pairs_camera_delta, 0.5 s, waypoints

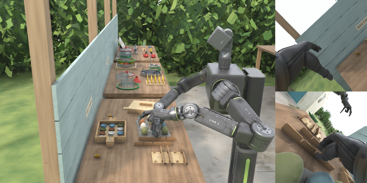R 119 280 1833, -18 98 -9, -1 -9 -100, 14, tips 13 26 105, 20 54 105, 5 53 105, -8 34 56, -18 32 50. L 56 149 1324, -56 73 38, 80 61 1, 81, tips 13 11 103, 20 -89 104, 5 -90 105, -8 -34 56, -18 -32 50. Base. Camera 882, 0 -95 -32

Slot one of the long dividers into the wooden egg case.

R: position x=-2 y=+14 z=+1 rotation rx=-2.5 ry=+0.1 rz=+1.3 grip=-14 thumb thumb_x=+0 thumb_y=+4 thumb_z=-1 index index_x=+0 index_y=-10 index_z=+0 middle middle_x=+0 middle_y=-6 middle_z=+0 ring ring_x=+0 ring_y=+0 ring_z=+0 little little_x=+0 little_y=+0 little_z=+0 | L: position x=+0 y=+0 z=+0 thumb thumb_x=+0 thumb_y=+0 thumb_z=+0 index index_x=+0 index_y=+0 index_z=+0 middle middle_x=+0 middle_y=+0 middle_z=+0 ring ring_x=+0 ring_y=+0 ring_z=+0 little little_x=+1 little_y=+0 little_z=+0 | base forward=+0 left=+0 turn_left=+0.0
